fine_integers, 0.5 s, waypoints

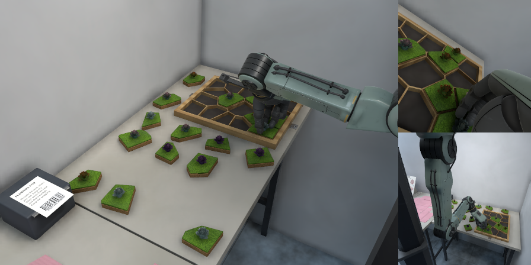R 396 75 46, 0 0 -100, 45 -89 0, 25, tips 20 34 149, 31 78 150, 8 78 150, -13 51 69. Base. Camera -337 622 671, 73 -33 -59, -40 -92 2
39627,7548,4601,30521,7285,24,2503,1967,3389,14902,3115,7847,14970,780,7756,15013,-1328,5053,6927,0,0,0

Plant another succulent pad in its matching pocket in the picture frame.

39599,7551,4347,30519,7287,21,3389,1962,2833,14917,3115,8336,14977,771,8243,14985,-1324,5013,7001,-5,0,0
